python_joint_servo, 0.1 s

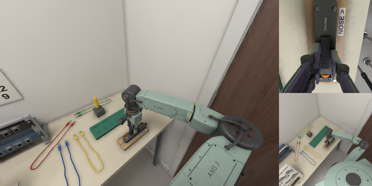R joints 79 98 -82 125 -79 92 -68, 601 -105 62, 0 0 -100, -91 -42 0, 15. Torso joints 619. Base. Camera 240 -27 567, 79 -25 -57, -30 -95 0
arm.servo_j([1.376, 1.705, -1.438, 2.179, -1.386, 1.605, -1.185])
arm.gripper.move(0.015)
torso.move(0.619)
base.move(0.000, 0.000, 0.000)

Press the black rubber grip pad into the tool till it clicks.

arm.servo_j([1.376, 1.699, -1.451, 2.181, -1.398, 1.598, -1.185])
arm.gripper.move(0.000)
